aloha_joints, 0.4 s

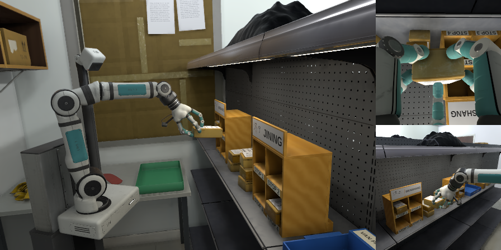R joints -46 -14 108 -12 53 -12, 436 330 201, 51 29 -81, 33 81 49, 62, tips 0 -35 145, 32 -12 144, 27 36 147, -22 30 145, -42 -15 147. Torso joints 621. Base. Camera 786 -820 479, -31 93 -21, 95 31 -6
[-0.799, -0.249, 1.877, -0.203, 0.918, -0.212, 0.39, 0.000, -0.035, 0.145, 0.032, -0.012, 0.144, 0.027, 0.036, 0.147, -0.022, 0.030, 0.145, -0.042, -0.015, 0.147, 0.621, 0.000, 0.000, 0.000]

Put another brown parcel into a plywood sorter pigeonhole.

[-0.994, -0.208, 1.901, -0.435, 0.807, 0.136, 0.30, 0.000, -0.031, 0.144, 0.029, -0.007, 0.143, 0.014, 0.023, 0.141, -0.016, 0.022, 0.142, -0.026, -0.006, 0.141, 0.621, 0.000, 0.000, 0.000]
